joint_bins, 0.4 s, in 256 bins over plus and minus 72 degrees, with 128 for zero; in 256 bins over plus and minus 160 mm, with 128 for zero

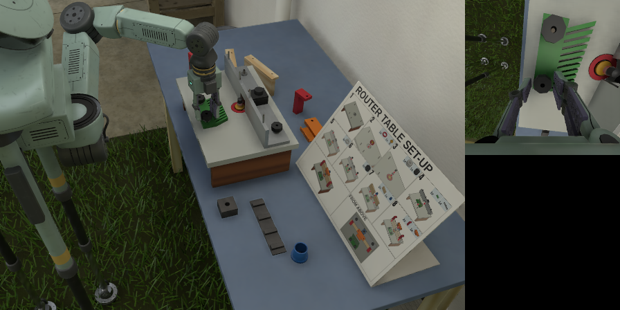R joints -86 112 73 123 62 91 -140, 577 118 166, 0 0 -100, 98 17 0, 41. Torso joints 585. Base. Camera 344 -894 1030, 21 67 -71, 96 -29 1

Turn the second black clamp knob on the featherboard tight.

128 128 128 128 128 128 128 59 128 128 128 128
